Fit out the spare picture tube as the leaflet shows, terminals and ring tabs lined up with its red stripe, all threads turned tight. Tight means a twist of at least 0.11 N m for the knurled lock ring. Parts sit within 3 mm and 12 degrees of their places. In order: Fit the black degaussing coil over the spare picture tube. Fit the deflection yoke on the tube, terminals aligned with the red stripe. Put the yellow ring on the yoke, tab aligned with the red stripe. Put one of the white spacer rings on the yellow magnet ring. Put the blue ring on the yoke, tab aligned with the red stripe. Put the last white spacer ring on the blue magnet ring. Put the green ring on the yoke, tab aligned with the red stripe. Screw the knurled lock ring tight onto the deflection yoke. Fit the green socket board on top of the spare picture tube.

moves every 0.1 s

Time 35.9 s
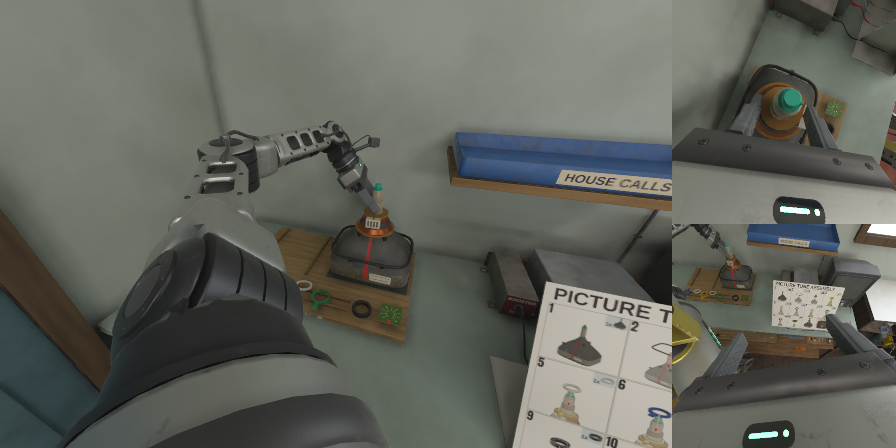C531 R556486210527555579595474486110e535504113 L524573410560580491485500401058e453529353 E566531

L457500495500492500500
L450510491500489500500
L450517489500486501500
L452521486499485501500
L454524484499486501500
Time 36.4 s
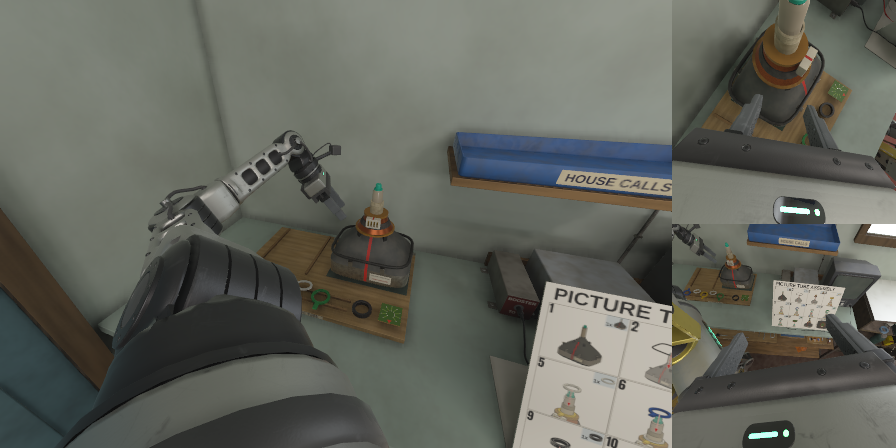C531 R556486210527555579595474486110e536504113 L502577405560580503503501400058e435552340 E566531

L456527483500486501500
L457529482500486501500
L459530481499486501500
L460531481499486501500
L462533481500486500500
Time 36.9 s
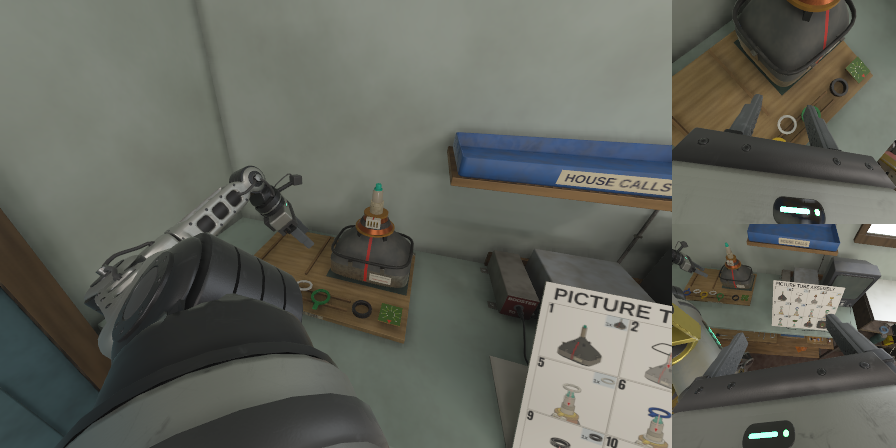C531 R556486210527555579595474486110e536504113 L476594395555581519533500405058e422566318 E566531

L464535482500486500500
L467536483499487501500
L472535485499488501500
L482528490500491500500
L491520494500494500500
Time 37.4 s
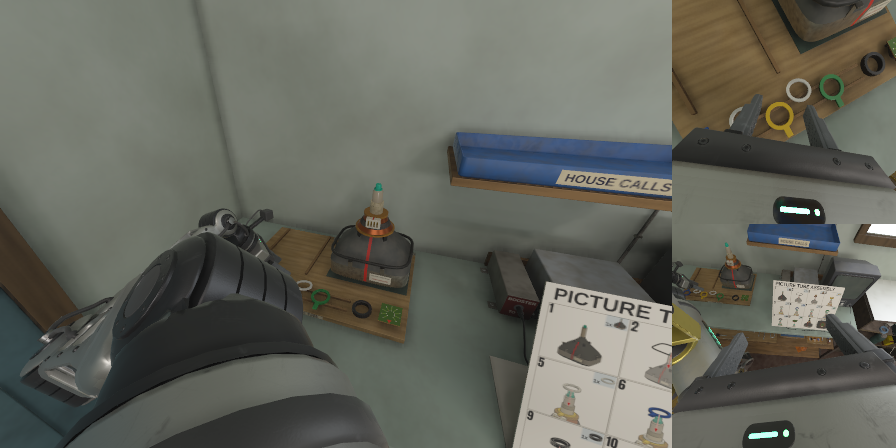C531 R556486210527555579595474486110e536504113 L461611386549582530552500415058e419573299 E566531

L497511498
hold
L500500500
hold
L500501500
L501511500
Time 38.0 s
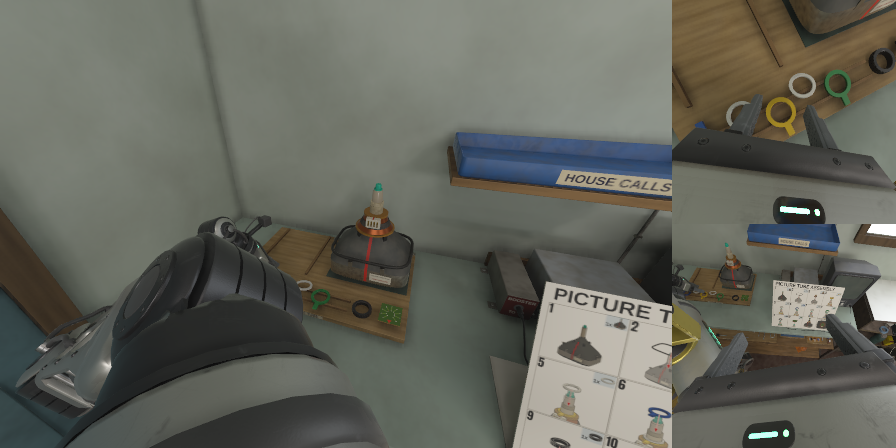C531 R556486210527555579595474486110e536504113 L460615386548582532555500417058e419574298 E566531

L501521499
L501524499
L500520500
L500511500
hold
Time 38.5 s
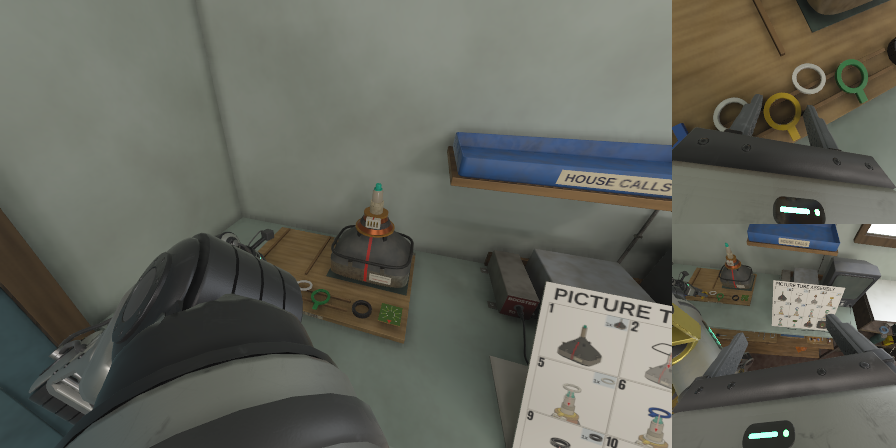C531 R556486210527555579595474486110e536504113 L460625385548582532555500417058e421577297 E566531

hold
L500499500500500500460
L500500500500500500460
L500500500500500500460
L500500500500500500490
L500500500500500500490
L500500500500500500490
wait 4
